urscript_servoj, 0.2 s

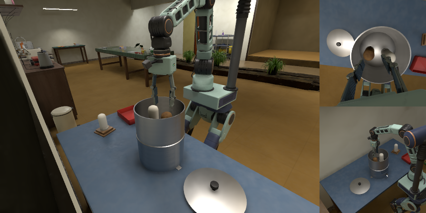R joints -28 16 -14 99 4 66 168, 472 130 321, -1 0 -100, 42 -91 0, 62. Torso joints 304. Base. Camera 867 608 593, -55 -71 -43, -78 63 -4
servoj([-0.4909, 0.2797, -0.2465, 1.7299, 0.0717, 1.1477, 2.9360])
rq_move(141)
set_torso([0.304])
set_base([0.000, 0.000, 0.0000])

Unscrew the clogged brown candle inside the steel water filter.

servoj([-0.5086, 0.3165, -0.2290, 1.7565, 0.0778, 1.0842, 2.9310])
set_base([0.000, 0.000, -0.0001])
